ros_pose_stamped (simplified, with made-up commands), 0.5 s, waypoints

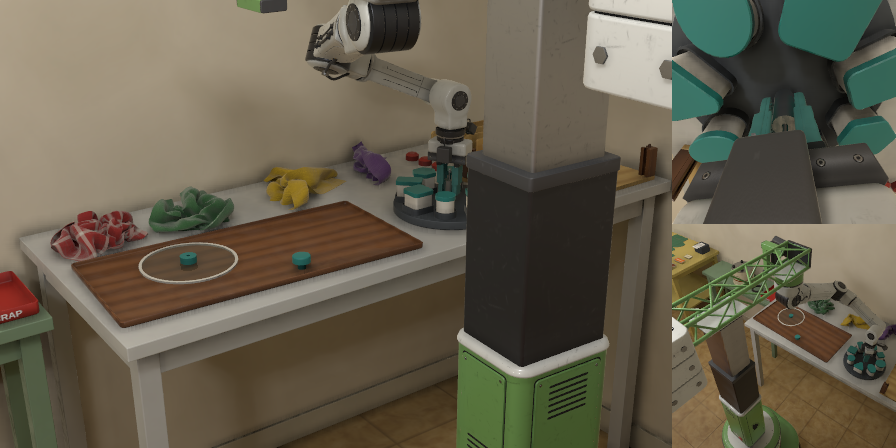R 633 -386 55, 0 0 -100, 86 51 0, 25. Base. Camera -1069 923 810, 80 -47 -37, -51 -86 -3
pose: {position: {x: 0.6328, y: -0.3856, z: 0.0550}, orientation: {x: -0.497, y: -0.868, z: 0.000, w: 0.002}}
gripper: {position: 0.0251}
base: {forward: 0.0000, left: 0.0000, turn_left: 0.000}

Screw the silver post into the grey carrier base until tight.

pose: {position: {x: 0.6334, y: -0.3858, z: 0.0562}, orientation: {x: -0.407, y: -0.914, z: 0.000, w: 0.001}}
gripper: {position: 0.0401}
base: {forward: 0.0002, left: 0.0001, turn_left: 0.000}
